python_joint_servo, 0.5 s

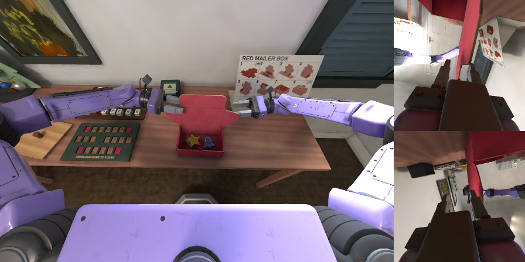R joints 114 53 33 89 43 -73 77, 529 -183 892, 5 97 -22, -100 5 1, 48. L joints 110 52 52 101 27 -57 86, 495 67 953, -6 -97 -22, 100 -6 0, 41. Torso joints 660. Base. Head 0 58. Camera 119 0 1362, 53 0 -85, 0 -100 0
right.servo_j([1.982, 0.917, 0.578, 1.545, 0.753, -1.269, 1.336])
right.gripper.move(0.048)
left.servo_j([1.927, 0.904, 0.909, 1.760, 0.477, -0.998, 1.496])
left.gripper.move(0.041)
torso.move(0.660)
base.move(0.000, 0.000, 0.000)
head.move(-0.001, 1.014)

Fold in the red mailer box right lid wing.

right.servo_j([1.982, 0.912, 0.581, 1.551, 0.754, -1.259, 1.332])
left.servo_j([1.921, 0.892, 0.913, 1.764, 0.481, -0.976, 1.483])
left.gripper.move(0.001)
head.move(-0.003, 1.013)
